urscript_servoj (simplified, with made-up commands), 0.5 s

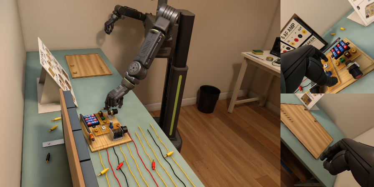R joints 121 104 -105 130 93 -69 3, 379 -360 181, 0 0 -100, 91 42 0, 0, tips 10 35 100, 22 44 106, 4 47 106, -8 36 46, -19 35 42. L joints -12 131 -51 97 -121 -13 -103, 371 628 100, 4 2 -100, -93 -37 -5, 31, tips 13 -10 105, 13 -70 105, 5 -36 62, -8 -34 55, -18 -33 49. Torso joints 646. Base. Camera 412 1534 679, -15 -86 -48, -99 13 8
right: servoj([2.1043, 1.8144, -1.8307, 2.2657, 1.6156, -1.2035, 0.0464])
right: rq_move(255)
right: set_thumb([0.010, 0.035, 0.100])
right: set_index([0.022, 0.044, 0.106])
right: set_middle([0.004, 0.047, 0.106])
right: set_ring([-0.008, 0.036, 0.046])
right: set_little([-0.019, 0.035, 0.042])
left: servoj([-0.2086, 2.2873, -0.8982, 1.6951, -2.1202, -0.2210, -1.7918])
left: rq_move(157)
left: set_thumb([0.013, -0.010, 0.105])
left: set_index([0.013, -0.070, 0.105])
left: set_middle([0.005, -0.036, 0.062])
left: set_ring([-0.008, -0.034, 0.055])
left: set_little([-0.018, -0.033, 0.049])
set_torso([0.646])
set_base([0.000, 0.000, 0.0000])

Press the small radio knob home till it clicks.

right: servoj([2.1041, 1.8140, -1.8313, 2.2650, 1.6154, -1.2021, 0.0461])
right: set_thumb([0.018, 0.075, 0.068])
right: set_index([0.014, 0.021, 0.091])
right: set_middle([0.002, 0.024, 0.088])
right: set_ring([-0.008, 0.035, 0.048])
right: set_little([-0.018, 0.034, 0.044])
left: servoj([0.0188, 2.1820, -0.8904, 1.8553, -2.1187, 0.0375, -1.9293])
left: rq_move(141)
left: set_thumb([0.013, -0.006, 0.104])
left: set_index([0.013, -0.072, 0.105])
left: set_ring([-0.008, -0.034, 0.056])
left: set_little([-0.018, -0.033, 0.050])
set_base([0.000, 0.000, -0.0001])
